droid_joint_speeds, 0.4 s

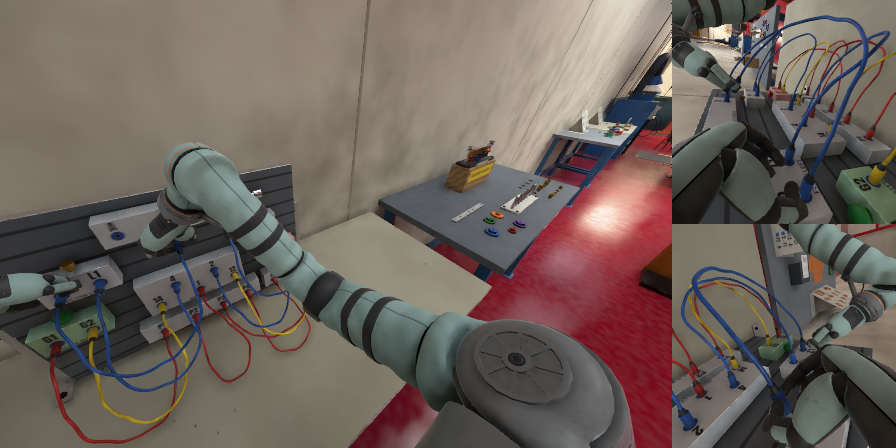R joints 64 9 -11 97 86 -132 -8, 545 -24 339, 58 -14 -80, 0 98 -18, 2, tips 15 27 91, 15 47 92, 5 37 53. L joints 51 16 9 96 94 -125 -30, 577 165 296, 57 -3 -82, 0 100 -3, 11, tips 14 -23 91, 14 -56 92, 6 -36 62. Torso joints 290. Base. Head -38 31. Camera 107 -54 637, 64 -52 -57, -61 -79 5

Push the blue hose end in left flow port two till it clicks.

[0.00, 0.02, -0.01, 0.00, 0.01, 0.02, 0.00, 1.00, 0.000, 0.000, 0.000, 0.000, 0.000, 0.000, 0.000, 0.000, 0.000, 0.01, 0.04, -0.02, 0.03, 0.05, -0.04, 0.07, 0.87, 0.000, 0.000, 0.000, 0.000, 0.000, 0.000, 0.000, 0.000, 0.000, 0.000, 0.000, 0.000, 0.000, 0.00, 0.00]
